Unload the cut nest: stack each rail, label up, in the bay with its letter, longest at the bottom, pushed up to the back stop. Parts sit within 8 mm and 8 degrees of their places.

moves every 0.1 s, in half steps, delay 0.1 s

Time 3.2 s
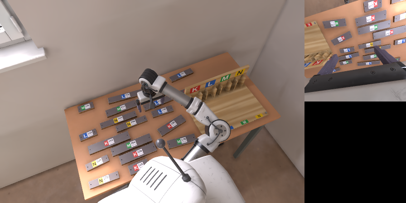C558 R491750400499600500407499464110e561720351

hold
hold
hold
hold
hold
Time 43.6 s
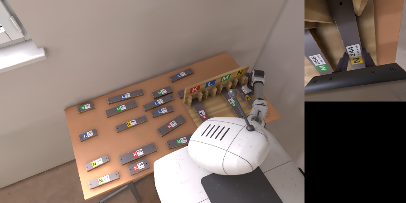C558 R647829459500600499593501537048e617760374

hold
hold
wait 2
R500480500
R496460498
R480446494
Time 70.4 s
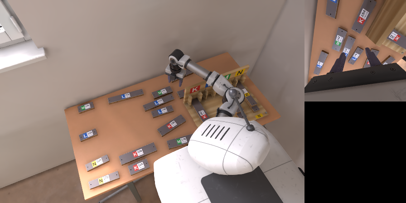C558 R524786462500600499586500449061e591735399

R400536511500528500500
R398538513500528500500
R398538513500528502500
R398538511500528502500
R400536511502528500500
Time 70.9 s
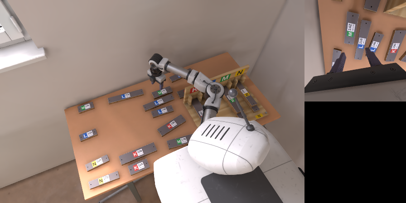C558 R496796465500600499570500428061e571739410

R398536511502526500500e410524523
R398536511500526500500e406526517
R398538511500528500500e402524511
R398536513502528502500e398524507
R398536511502528502500
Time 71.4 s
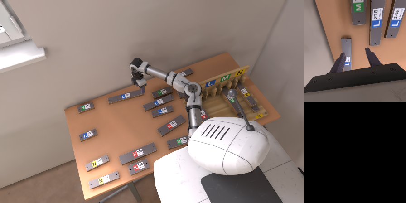C558 R468807468500600499549499413061e545745416

R400536511500526502500
R412534511500524500500
R428528509502520500500
R452528505502512500500
R476526504502506502500
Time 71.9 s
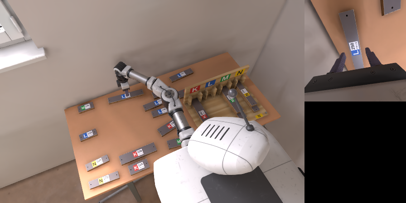C558 R445816470500600500529499404061e516751412

R492516504
R498506502
hold
R500500500
R502502500
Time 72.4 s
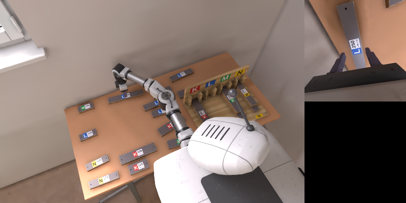C558 R443819470500600500527500404061e512753411

R502516498
R500532498
R500542498
R500546498500498500500
R502542500
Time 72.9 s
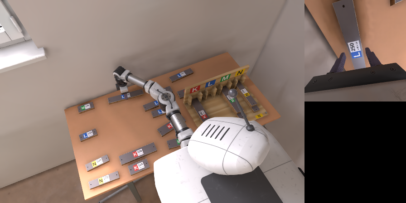C558 R444826470500600500527500404061e512756411

R500532500500500500460
R500520500500500500460
R498510500500500500460
R500502500500500500460
R500500500500500500490
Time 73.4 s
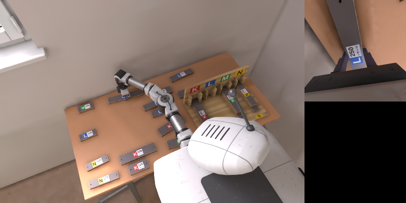C558 R444832470500600500528500404046e511760410

R500500500500500500490
R500500500500500500490
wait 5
R500482500
R502464500
R512448500500496500500
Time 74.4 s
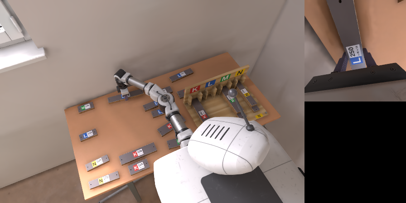C558 R444830470500600500528500404046e511759410

R526442496500490500500
R548448497500480500500
R568460495500472498500
R580464493498468498500
R586462493498466500500
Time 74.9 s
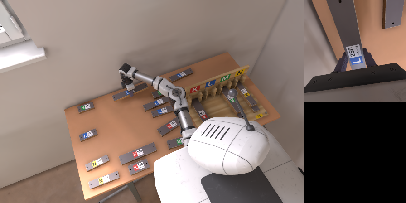C558 R455817469500600501544500410046e526752415

R588460493500464500500
R588462493500464500500
R588460493500464500500
R588462493498464498500
R588460493498464498500
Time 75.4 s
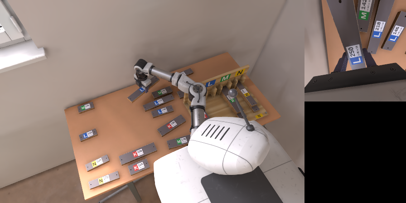C558 R479806467499600501571501430046e551745415

R586460493500464500500
R586460493500464500500
R586460493500464500500
R586462493498464498500
R588462493500464498500
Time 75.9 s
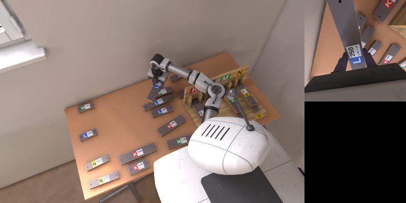C558 R503795466499600500591501458046e572740410

R588460493500464500500
R588460493500464500500
R586464493500464500500e554492467
R586468493498464498500e550498467
R586474495498464498500
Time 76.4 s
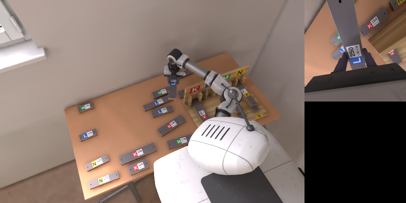C558 R527785464500600500600500491046e589736401

R586482495500464500500
R586490493500464500500
R584496493500466500500
R574498495500470500500
R562500497500474500500
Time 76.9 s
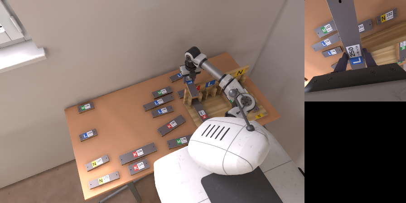C558 R552782462500600500596500527046e604736389

R544500497500480500500
R528500498500488500500
R514500498
hold
hold
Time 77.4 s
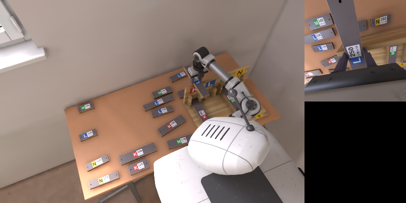C558 R559782462499600500593501537046e607737386

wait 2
B499500500
B494497500
B483490500
B470483500
B460477501
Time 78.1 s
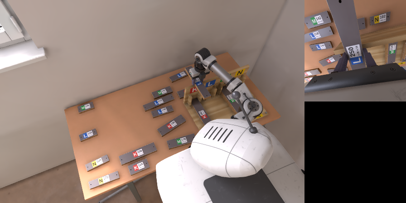C558 R563782459500600500593500536046e610737384

B453473501
B448471501
B447470500
B449471500
B454474501
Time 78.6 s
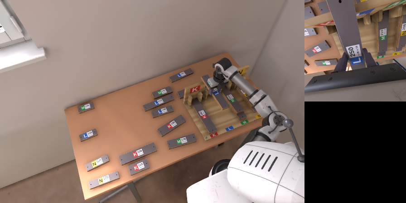C558 R589782437499600500593500537046e637737361

B462478501
B472484500
B484491500
hold
hold
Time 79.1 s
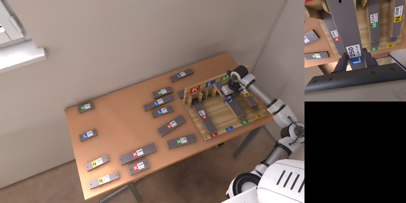C558 R601782427499600500593501537046e649737352

hold
hold
hold
hold
hold
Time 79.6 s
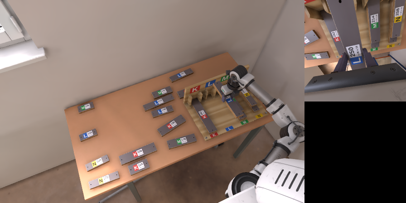C558 R600782428500600500593500537046e649737352

R500514504
R498532506500500498500
R496552510498500498500
R496562514
R496566516
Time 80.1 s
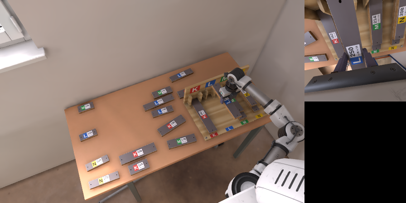C558 R600791429501600499593500537046e648740353

R496566516
R496568514
R496568514500500500500
R496566514
R496566514
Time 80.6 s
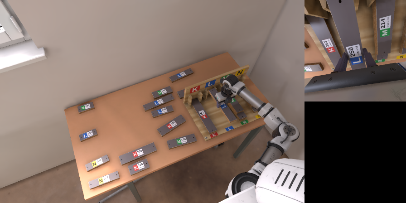C558 R599809433501600499593500537046e646749357

R494566516500500500500
R494564516
R496554516
R496542514
R496524512
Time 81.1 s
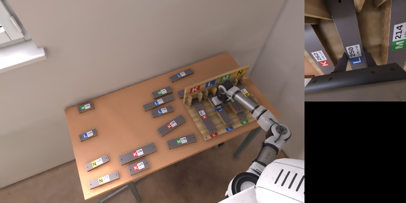C558 R597826437501600498593500537046e642758360

R498512510500502500515
R498502506
R500500504
hold
R500500504
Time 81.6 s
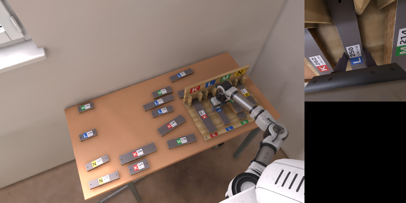C558 R597829439501600498593500537051e640759361

hold
hold
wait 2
R500482500502500500500
R498464500504500500500
R488454494502502502500
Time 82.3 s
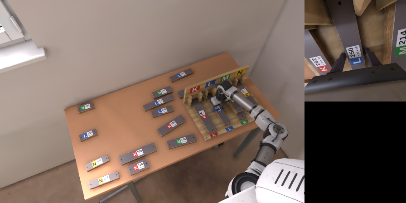C558 R596827439501600499593500536061e640759361

R476456486500508502500
R456472475500516500500
R437490463500522500509e494500506
R421498455500528500500e492508506
R411500451500532500500
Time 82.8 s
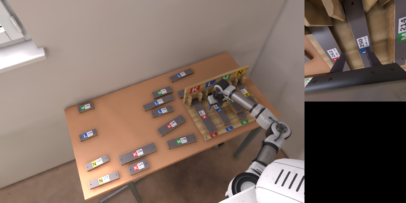C558 R587819434500600500597500526061e641755361

R407500447498532500500
R407500447498532500500
R407498447500532500500
R409498447500532500500
R409500449500534500500
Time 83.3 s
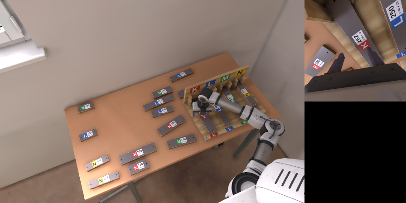C558 R562818420500600500600500496070e635755366

R407500449500534500500e454512527
R407498449498532502500e446514529
R407498449498532502500
R409498447500532500500
R407498447500532500500
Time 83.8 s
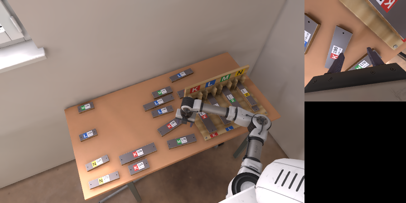C558 R537818406500600500594500466070e621757373

R407498449500534500500
R407498449500534500500
R407498449500532502500
R407498449500532502500
R409498449500534500500e414508511
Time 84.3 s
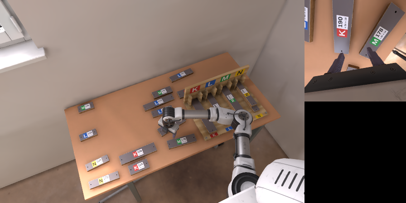C558 R511817391500600500579500439070e601757380

R409498449500534500500
R407498449500532502500
R407498449500532502500
R409498449500532500500
R413498453500530500500
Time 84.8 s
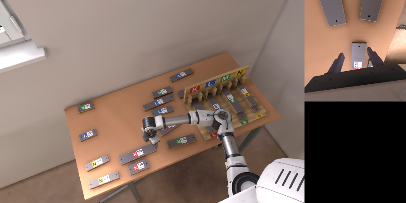C558 R486817377500600500557500418070e576758381

R427498459500526502500
R442502469500520502500
R464512481500512502500
R482520490500506500500
R494514496
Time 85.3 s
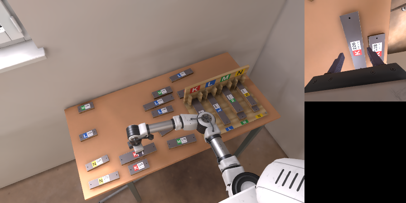C558 R468818367500600500538500407070e558758378

hold
hold
R500500500
hold
R500508500
R500522498
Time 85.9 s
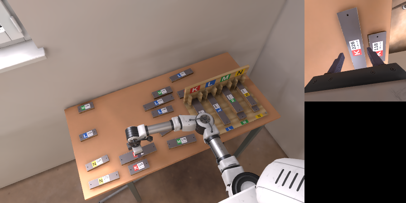C558 R467820367500600500537500407070e557759378

R500536496
R500544496
R500542498
R500534500
R500524500500500502460
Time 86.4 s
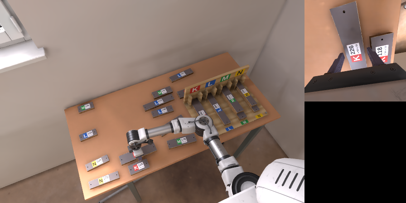C558 R467830366501600500537500407070e557763377

R500514500500500502460
R500506500500500500460
hold
R500500500500500500460
R500498500500500500460
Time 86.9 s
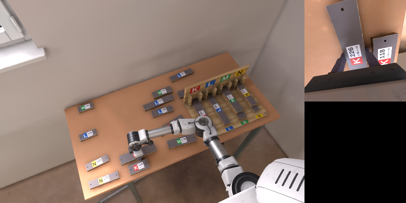C558 R467832366500600500537500407056e557765377

R500498500500500500490
R500498500500500500490
R500500500500500500490
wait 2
R500480500
R502460500
R512446506500496500500e510482506
R524444512500490500500
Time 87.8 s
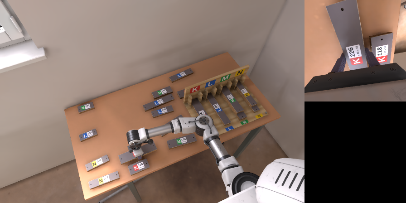C558 R468827366500600500538500407056e557763377

R546456523500480500500
R564472533500472500500
R579480539500468498500
R585480543500466498500
R587480545500464500500
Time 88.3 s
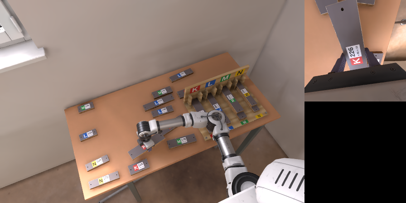C558 R483817374500600500558500418056e571758381

R587480545500462500500
R587478543500464498500
R587478543500464498500
R587478545500462500500
R589478545500462500500
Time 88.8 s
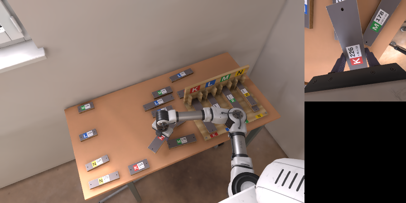C558 R507812387500600500582500443056e595755381

R589478545500464498500e576498481
R587480545500464498500e570494479
R585480545500464500500e570488477
R587478545500464500500e568492473
R587478543500462500500
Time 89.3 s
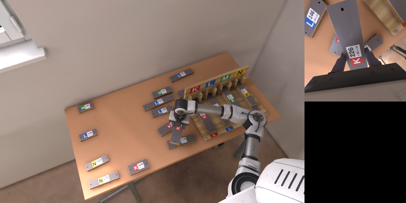C558 R531806399500600500597500475056e617752375

R587478545500462498500
R587478545500464498500
R587480545500464500500
R587480545500462500500
R583484543500462500500
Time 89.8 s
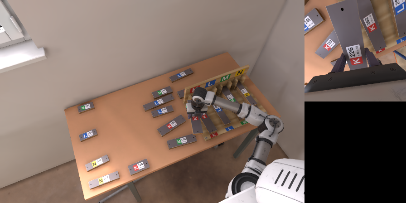C558 R555800412500600500600500510056e633750367

R575492539500468500500
R565502535500472500500
R548528525502480498500
R530552516502488498500
R514554508500494500500
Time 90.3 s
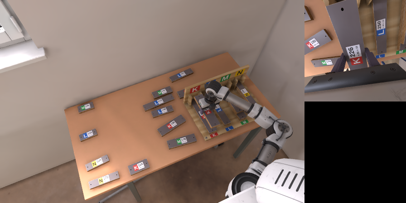C558 R573803420500600500594500535056e641750361

R506542504
R502522500500498500500
hold
hold
hold
R496510510
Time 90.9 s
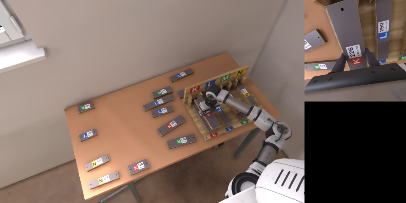C558 R574811421500600500593500537056e642755361

R492526520498500500500
R486542528
R484548534
R484544534
R488534528
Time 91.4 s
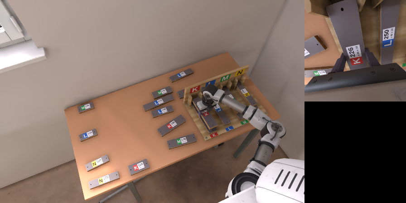C558 R572819427500600499593500537056e637758364

R492520520
R496510512500500500515
R498504506
hold
hold
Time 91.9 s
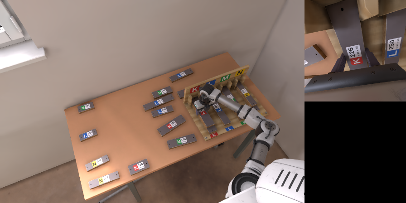C558 R570825431501600498593500537056e632761367

hold
hold
hold
hold
R500482500502500500500
R498464498504502500500e504492498
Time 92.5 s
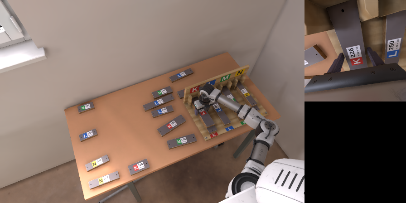C558 R569825431501600498593500537071e632761367

R496452494502506500500e504488498
R492456488500512500500e502480500
R484472478500520500500
R476490470500530500496
R472498466500534500500
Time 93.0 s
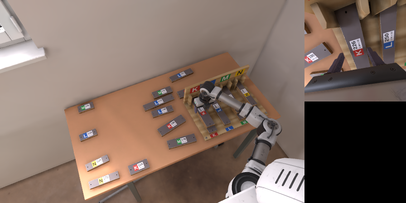C558 R567815429500600500596500528071e633757367

R471500464500536500500
R471502464500536500500
R471502464498536500500
R471500464498538500500
R473500462500538502500
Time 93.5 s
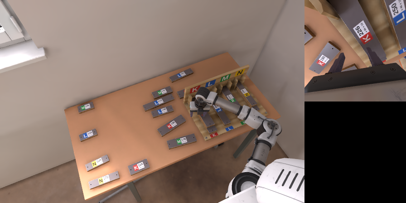C558 R560814419501600500600499495067e633758367

R473500462500536502500
R473502464500536500500
R471502464500536500500
R471502464500538500500
R471502464498538500500
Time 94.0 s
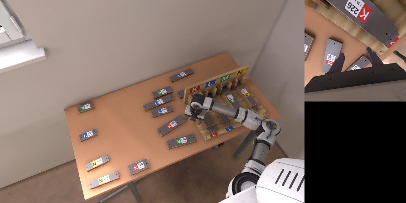C558 R552815409500600500592500461067e632759367

R471504464498536500500
R471504464500536500500e490514506
R473502462500536500500
R473502462500536500500
R471502464500538500500
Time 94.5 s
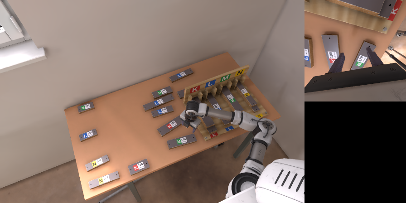C558 R544815399500600500573500432067e629761369

R471502464500538500500
R471502464500536500500
R471504464498536500500
R473504464498536500500
R476502468500532500500
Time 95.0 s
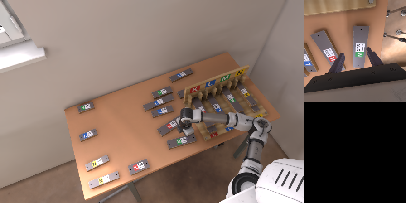C558 R536816389500600500545500411067e624763371

R478504474500528500500
R486514482500518500500e490520502
R492520492500510500500e494520500
R496514498
hold
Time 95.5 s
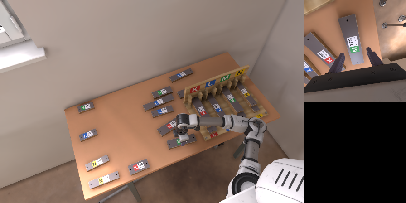C558 R531819383501600500525500403067e620766373

R500500500
hold
R502502500
R500514502
R500528504
R500540504
